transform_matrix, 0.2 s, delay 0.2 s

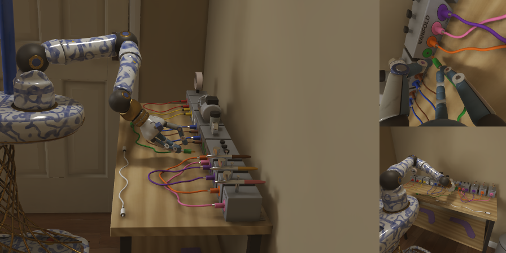R 575 -191 53, 78 -8 -63, -62 8 -78, 17, tips 0 -32 146, -2 3 149, -14 2 148. Base. Camera 421 -1585 660, 13 93 -35, 99 -11 6
matrix: -0.108 -0.621 0.776 0.575 -0.994 0.078 -0.076 -0.191 -0.014 -0.780 -0.626 0.053; gripper: 0.017; thumb: 0.000 -0.032 0.146; index: -0.002 0.003 0.149; middle: -0.014 0.002 0.148
base: 0.000 0.000 0.000

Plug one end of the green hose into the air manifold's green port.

matrix: -0.026 -0.618 0.786 0.596 -1.000 0.027 -0.012 -0.189 -0.014 -0.786 -0.618 0.046; gripper: 0.016; thumb: 0.000 -0.032 0.145; index: -0.012 0.000 0.144; middle: -0.003 0.002 0.144
